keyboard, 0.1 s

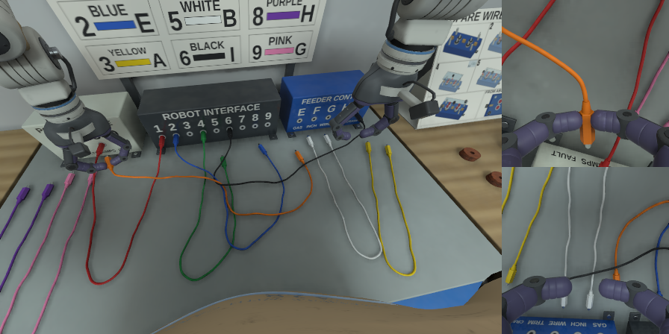R 212 280 283, 0 100 0, -98 0 -18, 22, tips 0 -20 130, 0 19 130. L -323 353 265, -5 100 -2, -81 -6 -58, 6, tips 0 13 130, 0 -10 131. Base. Camera 414, 0 80 60, 100 0 0

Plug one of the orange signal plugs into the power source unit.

L> a3 f2 w5 e4 x6 thumb 0 -1 -1 index 0 1 0
